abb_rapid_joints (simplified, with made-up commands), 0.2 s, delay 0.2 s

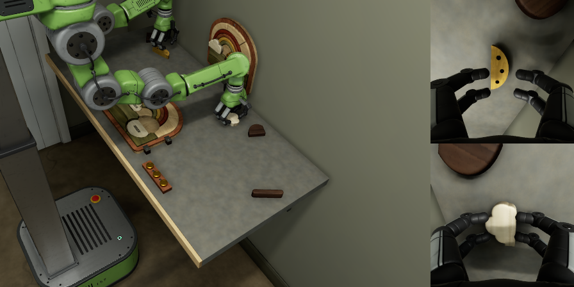R joints 4 13 44 40 143 113 -43, 604 -237 8, 7 0 -100, -100 -2 -7, 39, tips 18 -27 131, 18 27 130, -18 27 130, -18 -28 131. L joints 7 24 31 48 134 128 -32, 610 261 42, 0 0 -100, 93 36 0, 38, tips 18 27 131, 18 -27 131, -18 -27 131, -18 27 131. Torso joints 761. Base. Camera -167 -1005 984, 47 51 -72, 80 -59 10
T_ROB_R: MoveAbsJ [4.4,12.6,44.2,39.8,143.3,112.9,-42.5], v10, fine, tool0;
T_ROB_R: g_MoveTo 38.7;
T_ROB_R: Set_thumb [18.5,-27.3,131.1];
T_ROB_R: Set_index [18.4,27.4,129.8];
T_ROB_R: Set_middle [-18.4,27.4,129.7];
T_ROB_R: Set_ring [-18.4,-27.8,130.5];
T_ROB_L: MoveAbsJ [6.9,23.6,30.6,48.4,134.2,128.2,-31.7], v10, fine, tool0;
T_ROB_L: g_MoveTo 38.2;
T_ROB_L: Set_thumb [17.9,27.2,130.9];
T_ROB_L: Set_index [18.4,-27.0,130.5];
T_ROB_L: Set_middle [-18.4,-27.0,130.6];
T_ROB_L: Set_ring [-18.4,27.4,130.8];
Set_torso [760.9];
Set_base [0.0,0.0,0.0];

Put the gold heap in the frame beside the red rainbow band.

T_ROB_R: MoveAbsJ [4.6,10.8,46.7,41.4,142.6,114.8,-43.6], v60, fine, tool0;
T_ROB_R: g_MoveTo 23.7;
T_ROB_R: Set_thumb [18.8,-21.0,128.4];
T_ROB_R: Set_index [18.4,19.3,127.6];
T_ROB_R: Set_middle [-18.4,17.7,127.8];
T_ROB_R: Set_ring [-18.4,-17.0,126.5];
T_ROB_L: MoveAbsJ [6.9,23.4,30.7,48.5,134.2,128.3,-31.7], v10, fine, tool0;
T_ROB_L: g_MoveTo 38.4;
T_ROB_L: Set_thumb [17.9,27.1,130.9];
T_ROB_L: Set_index [18.4,-27.3,130.8];
T_ROB_L: Set_middle [-18.4,-27.2,130.8];
Set_base [-0.1,0.0,0.0];
